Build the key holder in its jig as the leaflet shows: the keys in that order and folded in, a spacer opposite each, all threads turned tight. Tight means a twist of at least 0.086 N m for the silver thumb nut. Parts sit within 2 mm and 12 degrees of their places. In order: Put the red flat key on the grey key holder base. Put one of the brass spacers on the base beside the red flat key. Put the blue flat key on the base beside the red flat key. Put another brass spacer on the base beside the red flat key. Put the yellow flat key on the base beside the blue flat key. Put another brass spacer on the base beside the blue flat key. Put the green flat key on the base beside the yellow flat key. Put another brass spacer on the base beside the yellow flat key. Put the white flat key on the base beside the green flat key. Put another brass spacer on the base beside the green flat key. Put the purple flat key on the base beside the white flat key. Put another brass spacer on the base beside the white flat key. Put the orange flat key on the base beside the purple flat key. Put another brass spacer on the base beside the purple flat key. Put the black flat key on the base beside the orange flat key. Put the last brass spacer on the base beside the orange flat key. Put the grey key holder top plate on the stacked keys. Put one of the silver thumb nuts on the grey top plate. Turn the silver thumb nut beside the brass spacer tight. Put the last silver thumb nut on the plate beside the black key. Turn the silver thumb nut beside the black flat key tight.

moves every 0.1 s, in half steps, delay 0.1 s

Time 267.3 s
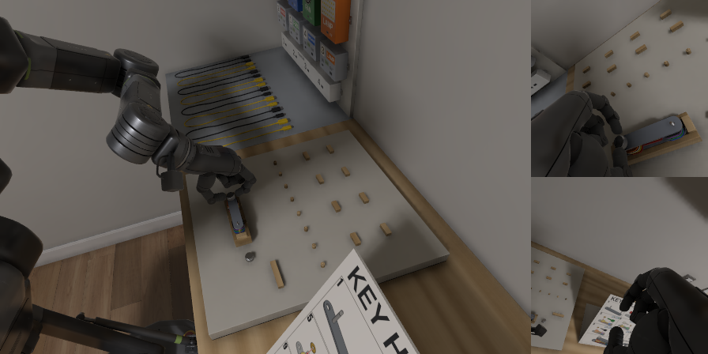C545 R457492312500600499600500500011t518529606i517565608m506544574r490540566l479539560e442473239 L470616355500600500410500457008t518469606i519437608m507455570r490458562l478459556e418577417

Lt500493498i501509498
Lt499493498i501508497
hold
Lt498494498i502507497
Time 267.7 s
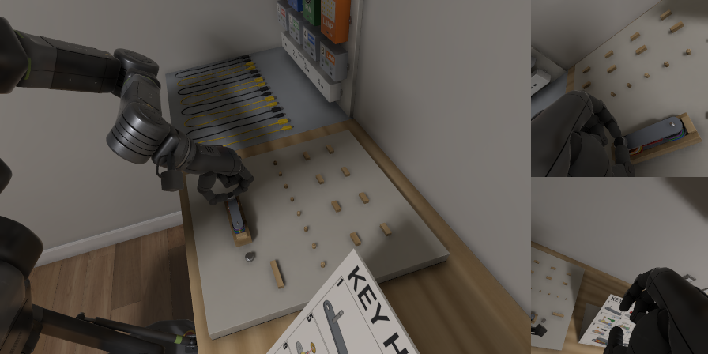C545 R457492312500600499600500500011t518529606i517565608m506544574r490540566l479539560e442473239 L471616355500600500410500457003t519466606i518440608m507455570r490458562l478459556e418577417

Lt497494498i503507497
Lt496493498
Lt496493498i503508497
Lt497492497
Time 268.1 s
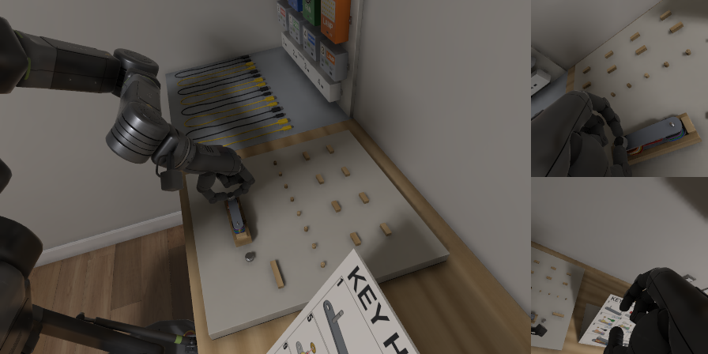C545 R457493312500600499600500500011t518529606i517565608m506544574r490540566l479539560e442473240 L471616355500600500410500457002t514465606i522441609m507455570r490458562l478459556e418577417

Li502508496
Lt499492498i500508497
Lt497498500i502502499
Lt496501500i503499499
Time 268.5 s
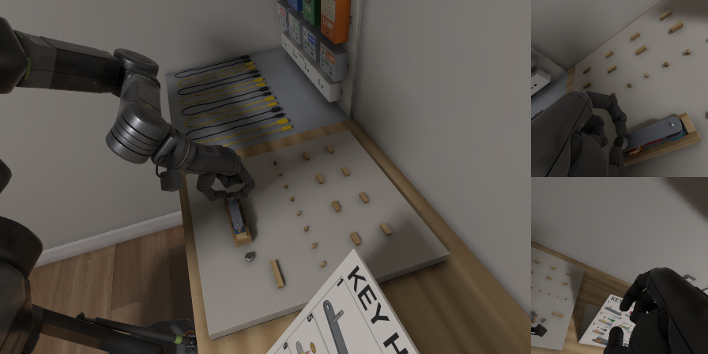C545 R457492312500600499600500500011t518529606i517565608m506544574r490540566l479539560e442473240 L470616355500600500410500457000t510464606i526443608m507455570r490458562l478459556e418577417

Lt496502499i503497499
Lt499503500i501496500
Lt504503500i496495500
Lt509503500i492496500
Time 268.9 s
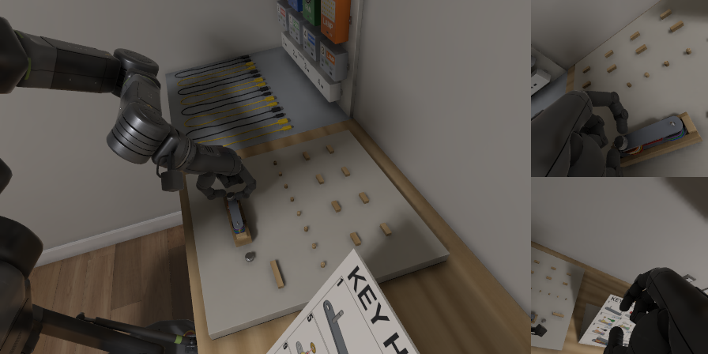C545 R457493313500600499600500500011t518529606i517565608m506544574r490540566l479539560e442473240 L470616355500600500410500457003t507466606i528440608m507455570r490458562l478459556e418577417

Lt511503500i491497500
Lt508501500i494500500
Lt504498499i497504499
Lt501494498i500508498
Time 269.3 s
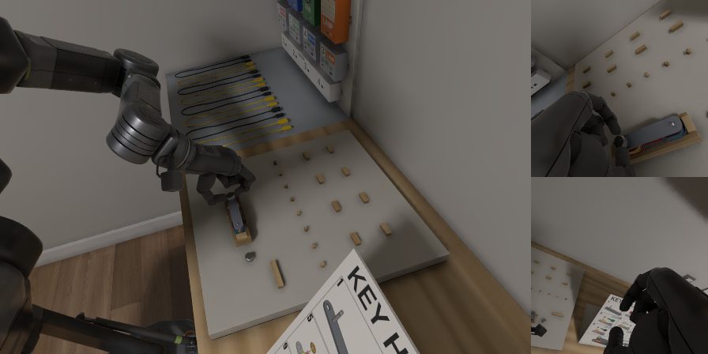C545 R457492312500600499600500500011t518529606i517565608m506544574r490540566l479539560e442473239 L470616355500600500410500457007t519468606i519437607m507455570r490458562l478459556e418577417

Lt500492498i501509498
Lt498494498
L499500497t498494498
Lt497493497i502507497
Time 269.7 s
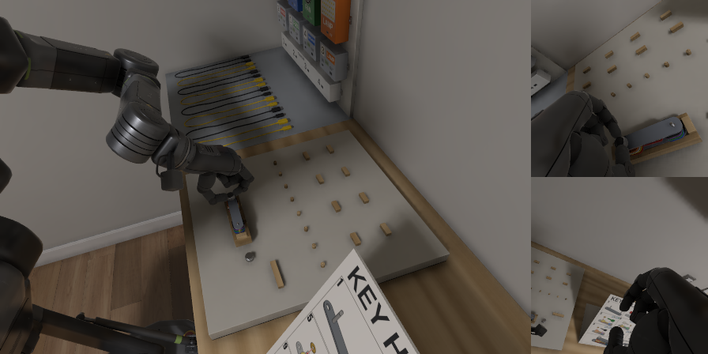C545 R457492312500600499600500500011t518529606i517565608m506544574r490540566l479539560e442473239 L471616355500600500410500457003t518466606i518440608m507455570r490458562l478459556e418577417

Li503507497
Lt497493497i503507497
Lt498492497i503508497
Lt498492498
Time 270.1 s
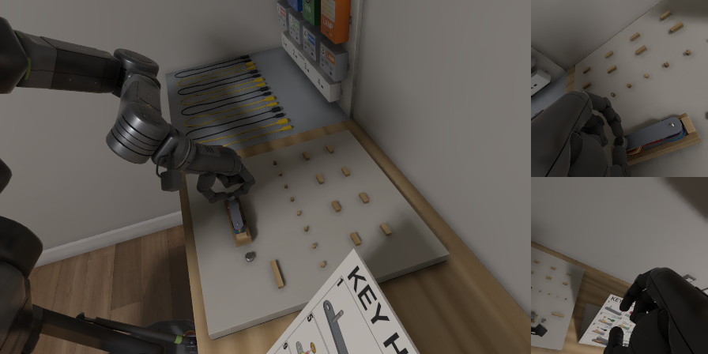C545 R457492313500600499600500500011t518529606i517565608m506544574r490540566l479539560e442473240 L471616355500600500410500457002t514465606i523441608m507455570r490458562l478459556e418577417

Lt498492498i501508497
Lt499492498
Lt496500500i502501500
Lt496502500i503497500
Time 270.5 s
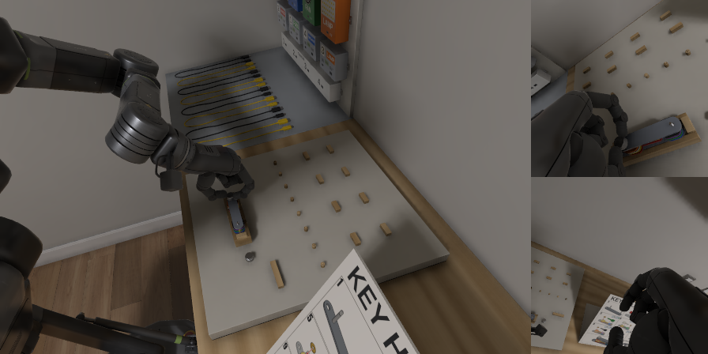C545 R457492312500600499600500500011t518529606i517565608m506544574r490540566l479539560e442473240 L470616354500600500410500457000t510463606i527444608m507455570r490458562l478459556e418577417

Lt497503500
Lt502503500i499495500
Lt507503500i493495500
Lt511503500i490496500
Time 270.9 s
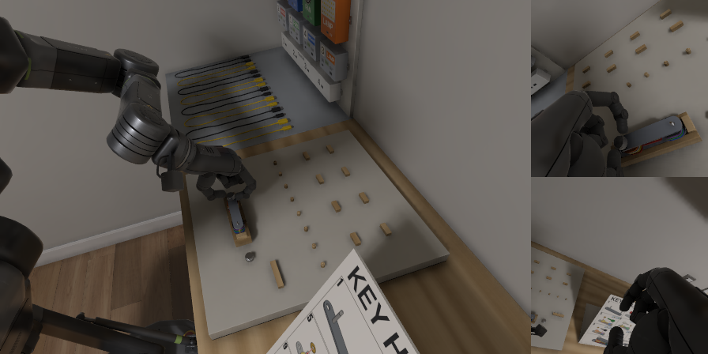C545 R457493313500600499600500500011t518529606i517565608m506544574r490540566l479539560e442473240 L470616355500600500410500457004t509466606i528439608m507455570r490458562l478459556e418577417

Lt509502500i491499500
Lt506499499i496503499
Lt502495498i500507498
Lt500492498i501509498
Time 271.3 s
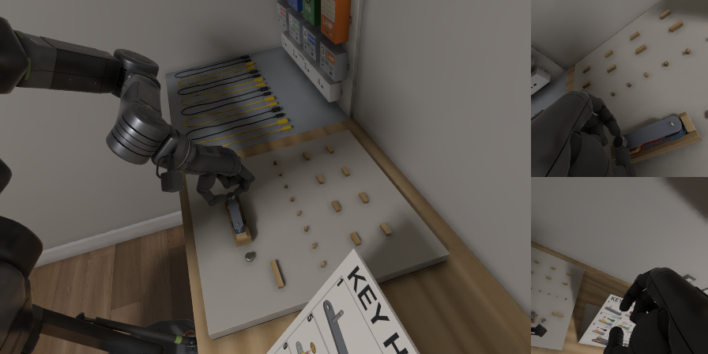C545 R457492312500600499600500500011t518529606i517565608m506544574r490540566l479539560e442473239 L470616355500600500410500457006t519468606i518438607m507455570r490458562l478459556e418577417

Lt499494499i501507498
Lt498494499
Lt498494498i502507497
Lt497494498i503507497
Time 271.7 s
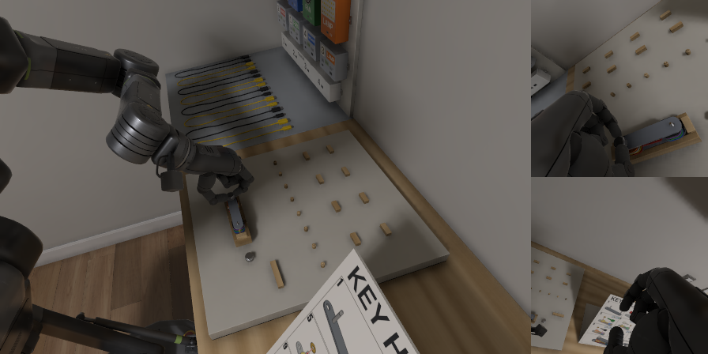C545 R457492312500600500600500500011t518529606i517565608m506544574r490540566l479539560e442473239 L471616355500600500410500457003t519466606i518440608m507455570r490458562l478459556e418577417

Lt496494497
Lt496493497i503508496
Lt497492497
Lt498492497i501509496
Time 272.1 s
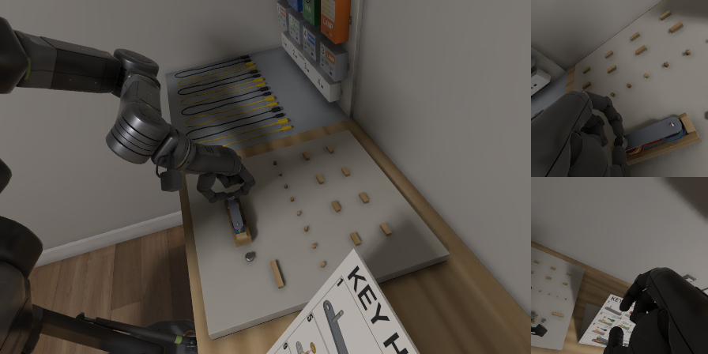C545 R457493312500600499600500500011t518529606i517565608m506544574r490540566l479539560e442473240 L471616355500600500410500457001t513465606i524442608m507455570r490458562l478459556e418577417

Lt499492497
Lt497499500i502502500
Lt496501500i503498500
Lt496502500i503497500
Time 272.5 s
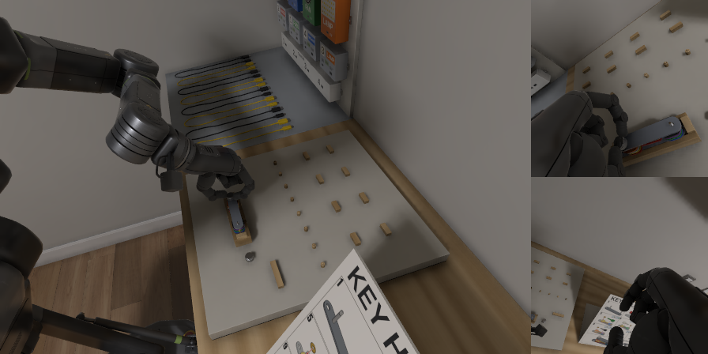C545 R457492312500600499600500500011t518529606i517565608m506544574r490540566l479539560e442473240 L470616355500600500410500457000t509464606i528443608m507455570r490458562l478459556e418577417

Lt500503500i500496500
Lt505503500i495495500
Lt510503500i491496500
Lt510503500i490497500
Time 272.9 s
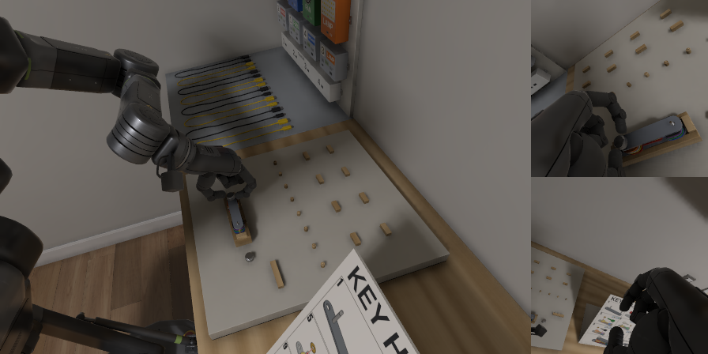C545 R457492313500600499600500500011t518529606i517565608m506544574r490540566l479539560e442473239 L470616355500600500410500457006t512467606i524437608m507455570r490458562l478459556e418577417

Lt507500499i494501499
Lt503497499i498505499
Lt501493498i501509498
Lt499493499i502509498
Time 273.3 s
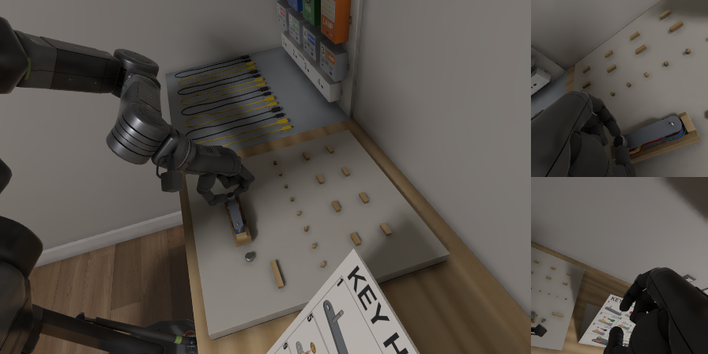C545 R457492312500600499600500500011t518529606i517565608m506544574r490540566l479539560e442473239 L470616355500600500410500457004t519467605i518440607m507455570r490458562l478459556e418577417

Li501507498
Lt498494498i502507497
Lt498494497
Lt497493497i503507496
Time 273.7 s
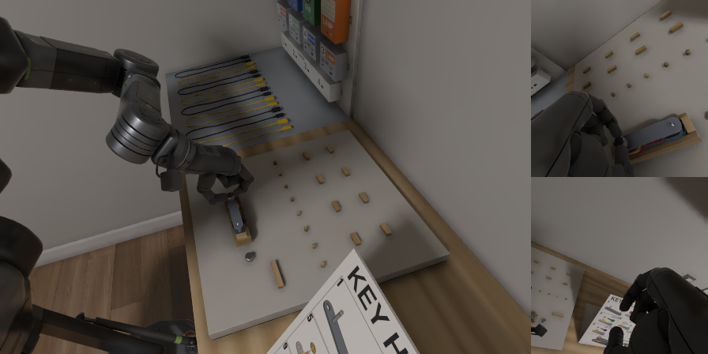C545 R457492312500600500600500500011t518529606i517565608m506544574r490540566l479539560e442473239 L471616355500600500410500457003t517466606i520440608m507455570r490458562l478459556e418577417

Lt497493497
Lt497492498i502508497
Li502508497
Lt498492498
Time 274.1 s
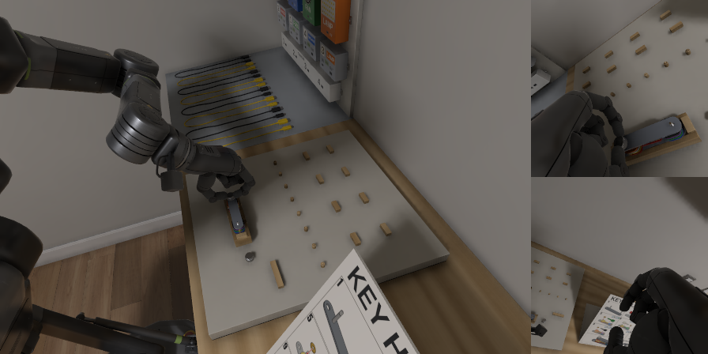C545 R457492312500600499600500500011t518529606i517565608m506544574r490540566l479539560e442473240 L470616355500600500410500457001t513465606i523441608m507455570r490458562l478459556e418577417

Lt497498500i502503500
Lt496500500i502500500
Lt496502500i503497500
Lt498503499
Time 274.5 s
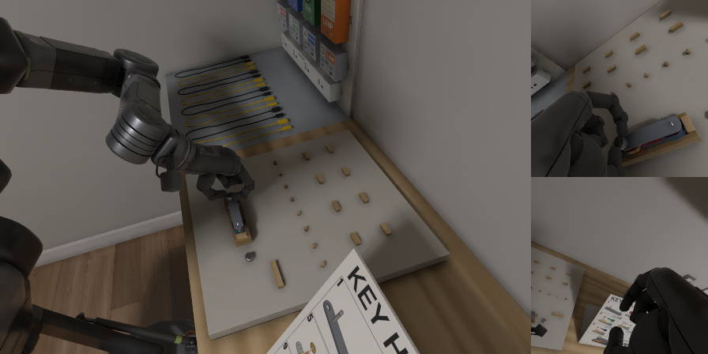C545 R457493312500600499600500500011t518529606i517565608m506544574r490540566l479539560e442473240 L470616355500600500410500457000t508464606i527443608m507455570r490458562l478459556e418577417

Lt504503499i498495499
Lt509503500i493496500
Lt511503500i490496499
Lt508501500i492499500
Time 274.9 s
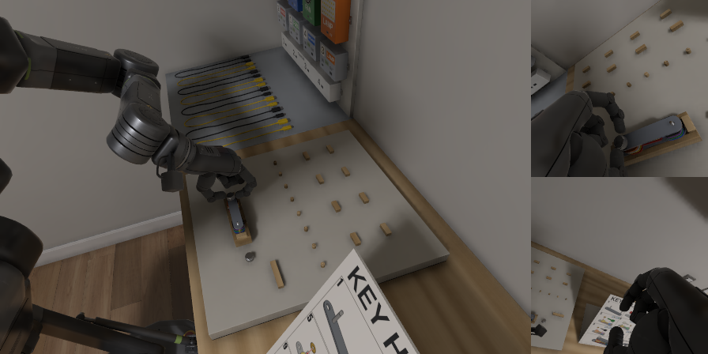C545 R457492313500600499600500500011t518529606i517565608m506544574r490540566l479539560e442473239 L470616355500600500410500457006t513468606i524437608m507455570r490458562l478459556e418577417

Lt504498499i496503499
Lt501495499i499508499
Lt500493498i501509498
Lt499494499i501507498
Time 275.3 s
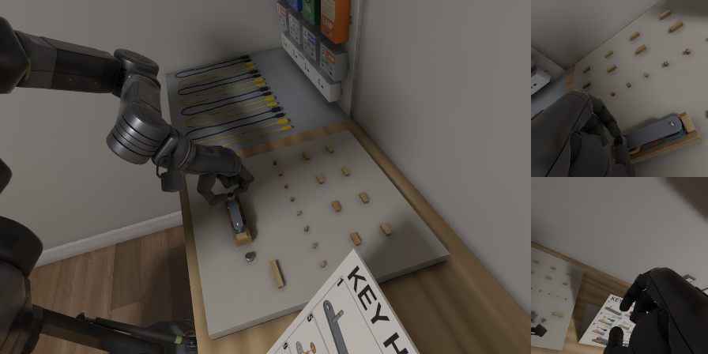C545 R457492312500600499600500500011t518529606i517565608m506544574r490540566l479539560e442473239 L471616355500600500410500457003t519466605i518440608m507455570r490458562l478459556e418577417

Lt498494498
Li502507497
Lt497494498i503507497
Lt497493498i504508497
Lt496493498
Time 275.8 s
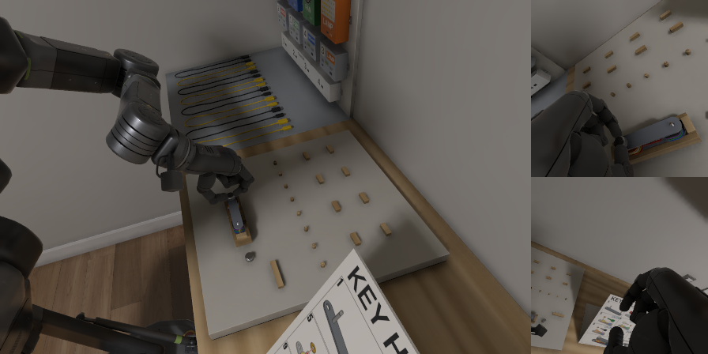C545 R457493312500600499600500500011t518529606i517565608m506544574r490540566l479539560e442473240 L471616355500600500410500457003t517466606i520440608m507455570r490458562l478459556e418577417

Lt497492498i502508497
Lt498492497i501508496
Lt499492497i500508496
Lt497499499i502501499
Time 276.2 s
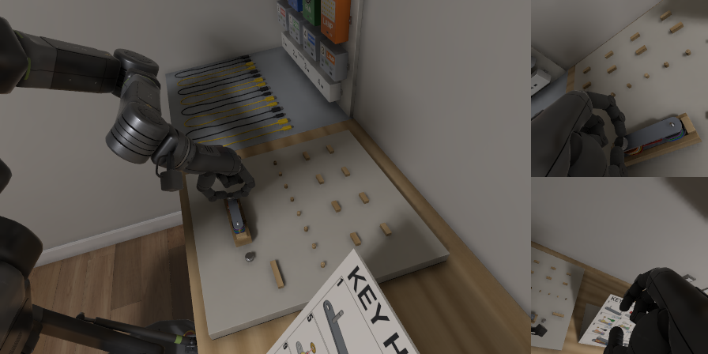C545 R457492312500600499600500500011t518529606i517565608m506544574r490540566l479539560e442473240 L470616355500600500410500457000t511464606i526442608m507455570r490458562l478459556e418577417

Lt496502500i503498500
Lt496503500i502496500
Lt501503500i499495500
Lt506503500i494495500
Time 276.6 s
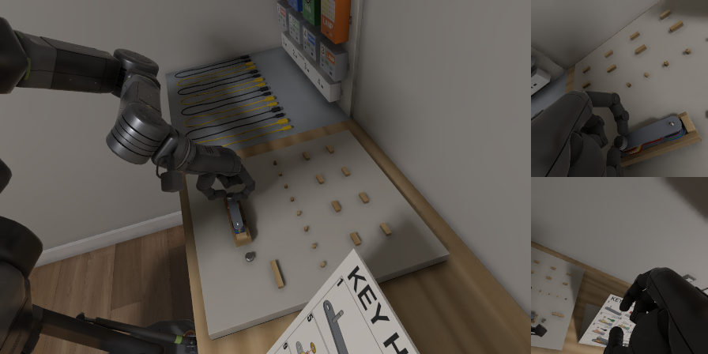C545 R457492313500600499600500500011t518529606i517565608m506544574r490540566l479539560e442473240 L470616355500600500410500457001t507465606i529442608m507455570r490458562l478459556e418577417

Lt511503500i491496500
Lt510503500i491498500
Lt506500500i495502500
Lt502496499i499506499
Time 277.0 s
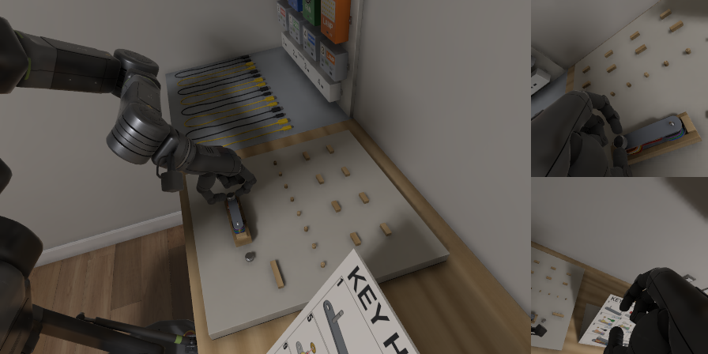C545 R457492312500600499600500500011t518529606i517565608m506544574r490540566l479539560e442473239 L470616355500600500410500457008t518469606i519436608m507455570r490458562l478459556e418577417

Lt500493498i501509498
Lt499493498i501508497
hold
Lt498494498i502507497
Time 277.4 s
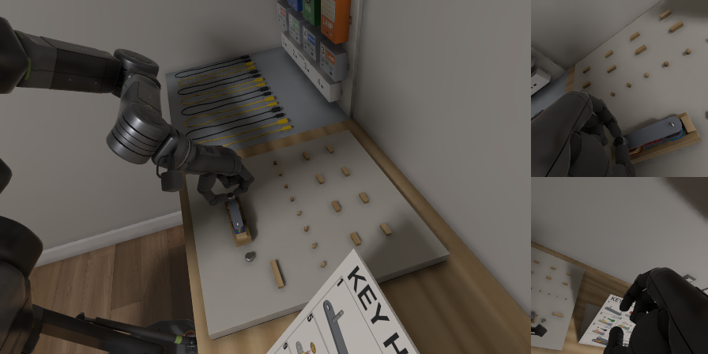C545 R457492312500600499600500500011t518529606i517565608m506544574r490540566l479539560e442473239 L471616355500600500410500457003t519466606i518440608m507455570r490458562l478459556e418577417

Lt497494498i503507497
Lt496493498i503508497
Li503508497
Lt497492497
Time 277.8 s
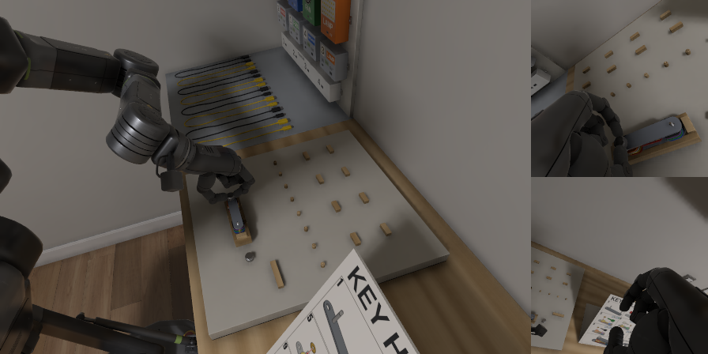C545 R457493312500600499600500500011t518529606i517565608m506544574r490540566l479539560e442473240 L471616355500600500410500457002t515466606i522441609m507455570r490458562l478459556e418577417

Li501508496
Lt499492498
Lt497498500i502502499
Lt496501500i503499499
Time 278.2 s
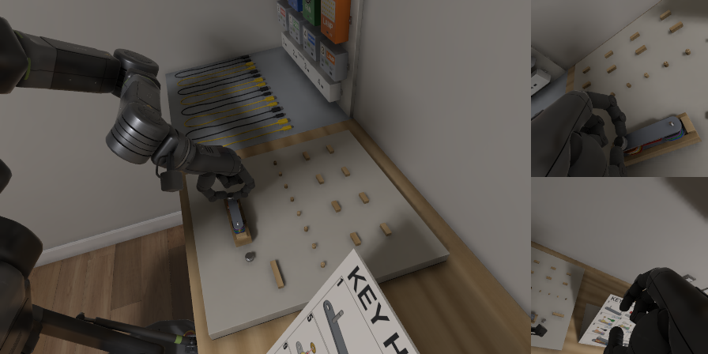C545 R457492312500600499600500500011t518529606i517565608m506544574r490540566l479539560e442473240 L470616355500600500410500457000t511464606i526443608m507455570r490458562l478459556e418577417

Lt496502500i503498500
Lt499503500i501496500
Lt504503499i496495500
Lt509503500i492495500
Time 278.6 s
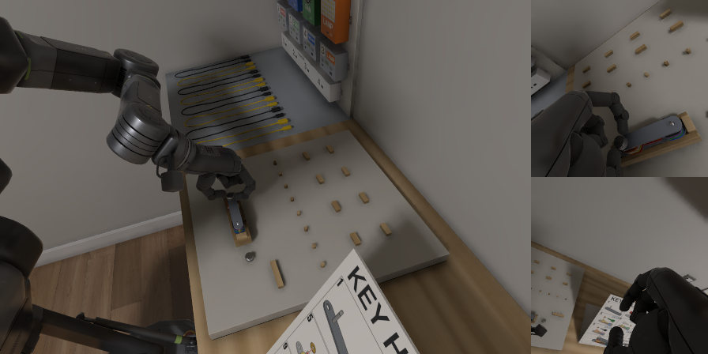C545 R457493313500600499600500500011t518529606i517565608m506544574r490540566l479539560e442473240 L470616355500600500410500457002t507465606i529441608m507455570r490458562l478459556e418577417

Lt510503500i490497500
Lt507501500i493500500
Lt504498499i498505499
Lt501494498i500508498
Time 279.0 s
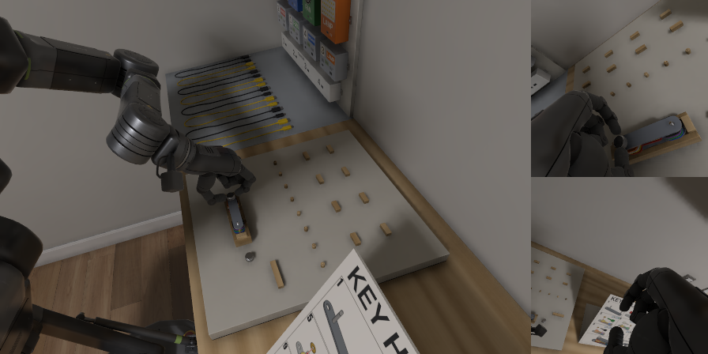C545 R457492312500600499600500500011t518529606i517565608m506544574r490540566l479539560e442473239 L470616355500600500410500457007t518468606i518437608m507455570r490458562l478459556e418577417

Lt500492498i501509498
Lt499494499
Lt498494498i502507497
hold
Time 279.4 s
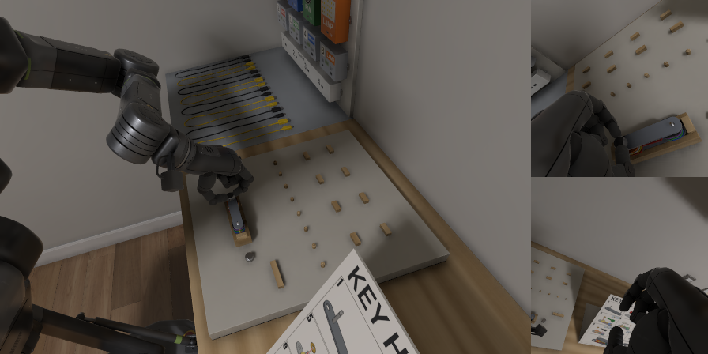C545 R457492312500600499600500500011t518529606i517565608m506544574r490540566l479539560e442473239 L471616355500600500410500457003t518466606i518440608m507455570r490458562l478459556e418577417

Lt497493497i503507497
Lt497493497i503507497
Lt497492498i503508497
Lt498492498i502508497
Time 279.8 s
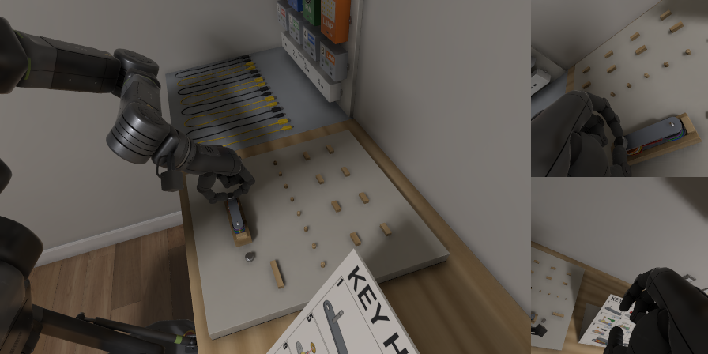C545 R457493313500600499600500500011t518529606i517565608m506544574r490540566l479539560e442473240 L471616355500600500410500457002t514465606i522441608m507455570r490458562l478459556e418577417

Lt498492498
Li499508497
Lt497500499i502500499
Lt496502500i503497500
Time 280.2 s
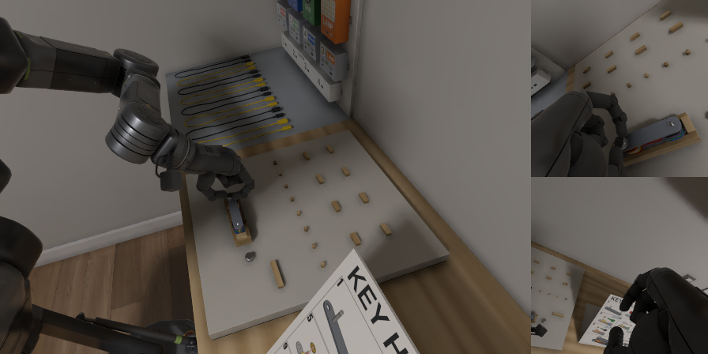C545 R457492312500600499600500500011t518529606i517565608m506544574r490540566l479539560e442473240 L470616355500600500410500457000t510464606i527444608m507455570r490458562l478459556e418577417

Lt497503500i502496500
Lt502503500i499495500
Lt507503500i493496500
L499498497t511503500i490496500
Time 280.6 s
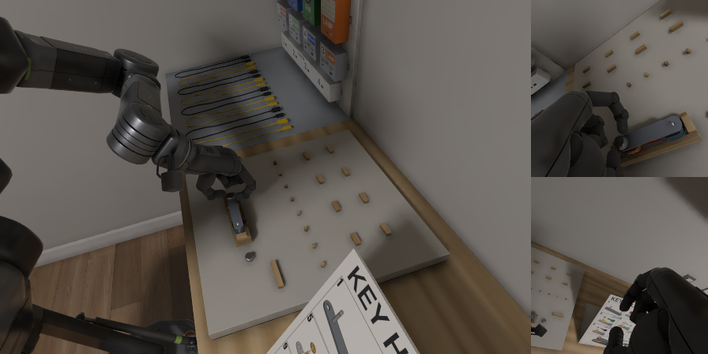C545 R457493313500600499600500500011t518529606i517565608m506544574r490540566l479539560e442473240 L470616355500600500410500457003t508466606i529440608m507455570r490458562l478459556e418577417

Lt509502500i491499500
Lt505499499i496502499
Lt502495498i500507498
Lt500493498i501509498
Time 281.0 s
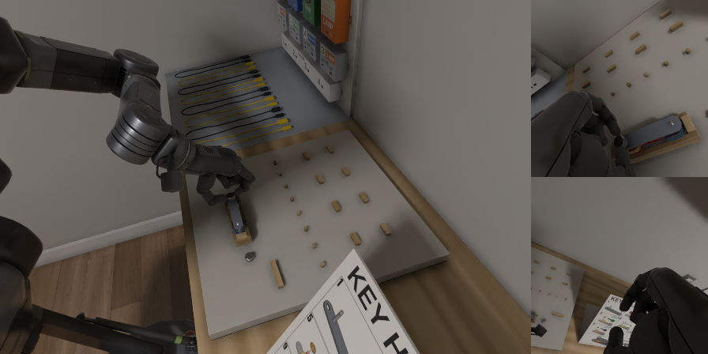C545 R457492312500600500600500500011t518529606i517565608m506544574r490540566l479539560e442473239 L470616355500600500410500457007t519468606i518437608m507455570r490458562l478459556e418577417

Lt499494499i501508498
hold
Lt498494498i502507497
Lt497494498i503507497
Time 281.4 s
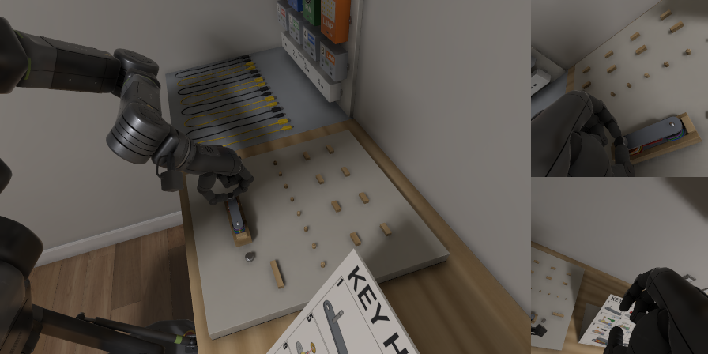C545 R457492312500600500600500500011t518529606i517565608m506544574r490540566l479539560e442473239 L470616355500600500410500457003t518466606i518440608m507455570r490458562l478459556e418577417

Lt496494498i503507497
Lt496493498i503508497
Lt497492497i502509496
Lt498492497i501509496
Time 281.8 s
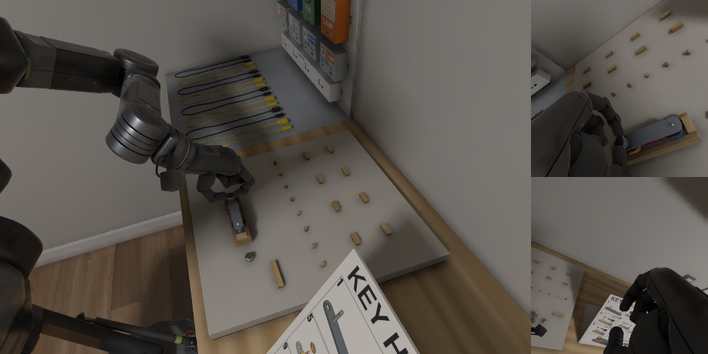C545 R457492312500600499600500500011t518529606i517565608m506544574r490540566l479539560e442473240 L470616355500600500410500457002t514465606i522440609m507455570r490458562l478459556e418577417

hold
Lt498499500i502502499
Lt496502500i503499499
Li503497500
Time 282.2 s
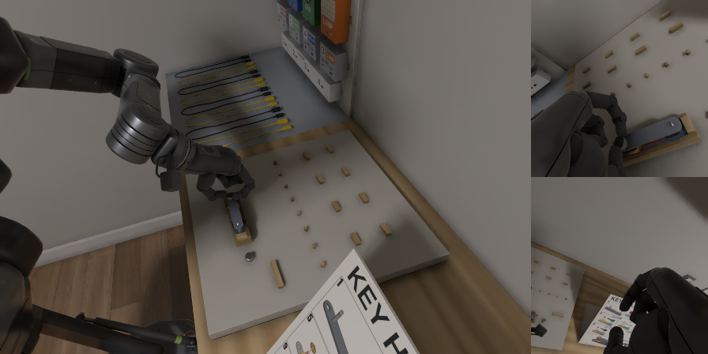C545 R457492312500600499600500500011t518529606i517565608m506544574r490540566l479539560e442473240 L470616355500600500410500457000t510464606i527443608m507455570r490458562l478459556e418577417

Lt500503500i501496500
Lt506503500i496495500
Lt510503500i491496500
Lt510502500i490497500
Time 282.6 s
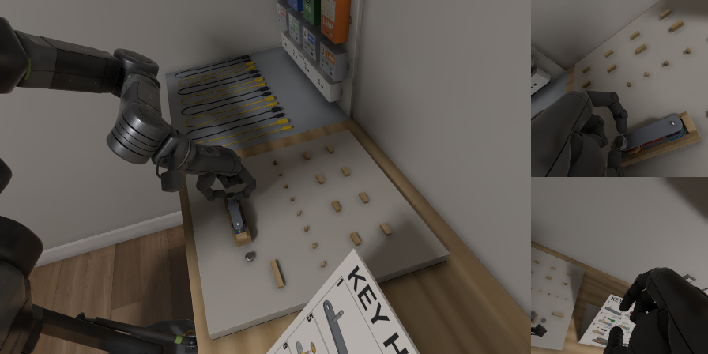C545 R457492313500600499600500500011t518529606i517565608m506544574r490540566l479539560e442473239 L470616355500600500410500457005t511467606i526438608m507455570r490458562l478459556e418577417

Lt506500500i494501500
Lt503497499i498505499
Lt501493498i501509498
Lt499493498i501508498
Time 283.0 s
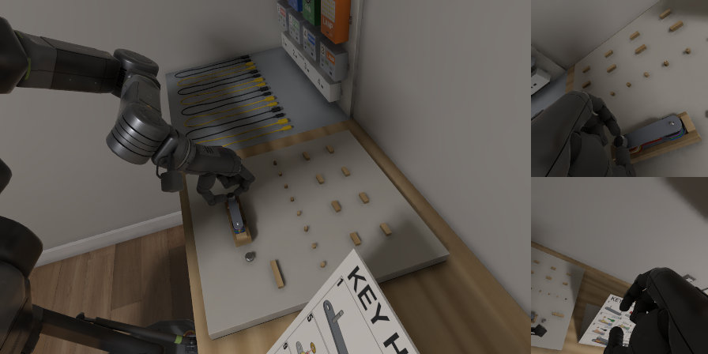C545 R457492312500600499600500500011t518529606i517565608m506544574r490540566l479539560e442473239 L470616355500600500410500457004t519467606i518439607m507455570r490458562l478459556e418577417

hold
Lt498494498i502507497
Lt497494498
Lt497493497i503508496
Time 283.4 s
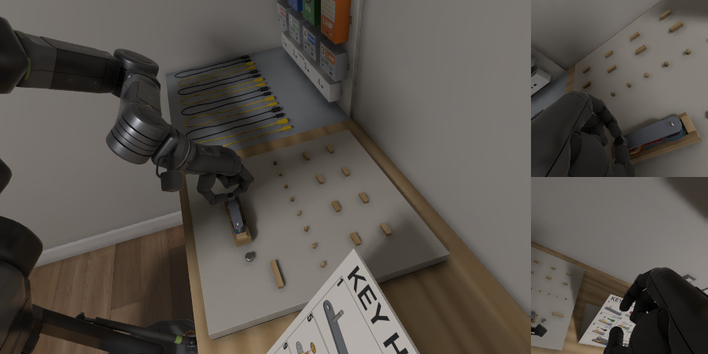C545 R457492312500600499600500500011t518529606i517565608m506544574r490540566l479539560e442473239 L470616355500600500410500457003t518466606i519440608m507455570r490458562l478459556e418577417

Lt497493497
Lt497492497i502508496
Li502508497
Lt498492498i501508497
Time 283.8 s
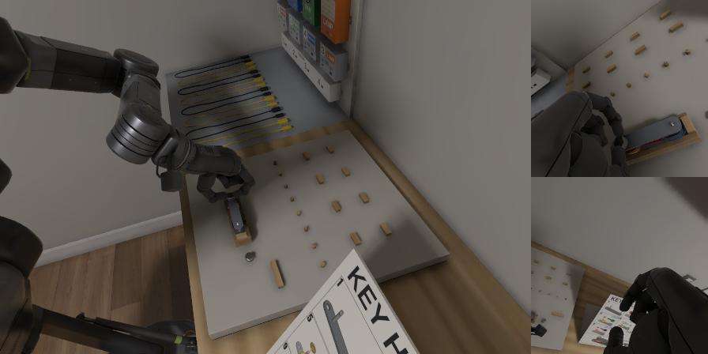C545 R457493312500600499600500500011t518529606i517565608m506544574r490540566l479539560e442473240 L470616355500600500410500457002t514465606i523441608m507455570r490458562l478459556e418577417

Lt497498500i502503500
Lt496500500i502500500
Lt496502500i503497500
Lt498503499i502496499
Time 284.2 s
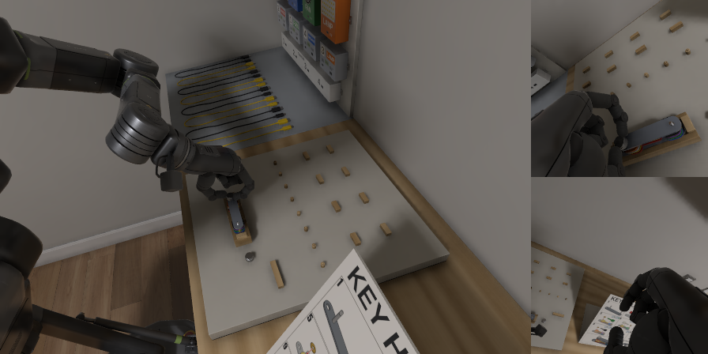C545 R457492312500600499600500500011t518529606i517565608m506544574r490540566l479539560e442473240 L470616355500600500410500457000t509464606i527443608m507455570r490458562l478459556e418577417

Lt503503499i497495499
Lt508503500i492496500
Lt511503500i490497500
Lt509501500i493499500
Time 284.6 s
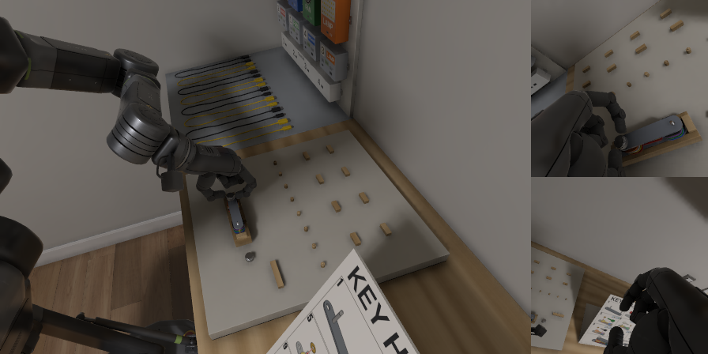C545 R457492313500600499600500500011t518529606i517565608m506544574r490540566l479539560e442473239 L470616355500600500410500457006t513467606i523437608m507455570r490458562l478459556e418577417

Lt505498499i497503499
Lt501495499i500507498
Lt500493499i501509498
Lt499494499
